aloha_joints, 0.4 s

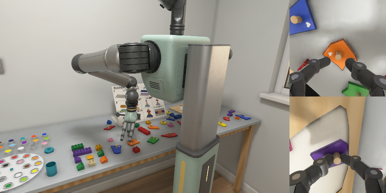R joints 80 95 -115 61 -63 16 -119, 213 -778 84, -7 2 -100, -100 2 7, 7, tips 0 -15 145, 23 84 142, 0 10 147, -23 91 139. L joints 83 11 -119 122 -69 -18 -39, 292 57 63, -4 6 -100, 54 -84 -7, 24, tips 0 22 145, 23 -100 131, 0 -20 146, -23 -100 131. Torso joints 782. Base. Camera -459 695 608, 68 -67 -30, -70 -71 3
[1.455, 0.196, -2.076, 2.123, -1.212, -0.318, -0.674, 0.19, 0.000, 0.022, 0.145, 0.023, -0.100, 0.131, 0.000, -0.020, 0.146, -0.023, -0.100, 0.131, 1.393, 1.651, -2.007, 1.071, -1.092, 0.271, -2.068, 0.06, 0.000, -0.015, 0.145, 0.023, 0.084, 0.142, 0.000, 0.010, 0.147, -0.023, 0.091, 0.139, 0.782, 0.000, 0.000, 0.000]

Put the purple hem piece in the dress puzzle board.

[1.455, 0.197, -2.076, 2.126, -1.212, -0.320, -0.673, 0.19, 0.000, 0.022, 0.145, 0.023, -0.103, 0.129, 0.000, -0.020, 0.147, -0.023, -0.103, 0.129, 1.173, 1.456, -2.130, 0.721, -0.865, 0.594, -2.083, 0.00, 0.000, -0.009, 0.143, 0.023, 0.084, 0.143, 0.000, 0.002, 0.143, -0.023, 0.091, 0.139, 0.782, 0.000, 0.000, 0.000]
